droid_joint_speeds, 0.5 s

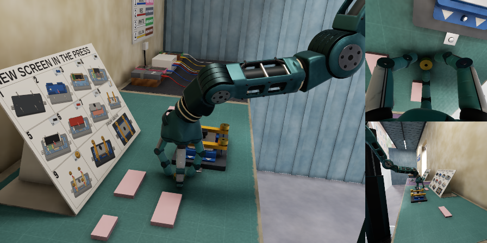R joints -89 20 63 -31 -56 -127, 134 460 17, 0 0 -100, -68 -73 0, 41, tips 0 -29 153, 25 14 152, -25 14 153. Torso joints 838. Base. Camera -486 620 408, 90 -23 -37, -23 -97 5

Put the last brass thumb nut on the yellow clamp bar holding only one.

[0.00, 0.01, -0.02, 0.00, 0.01, 0.01, 0.90, 0.000, 0.029, 0.000, -0.022, -0.012, 0.000, 0.025, -0.014, 0.000, 0.000, 0.000, 0.000, 0.000]
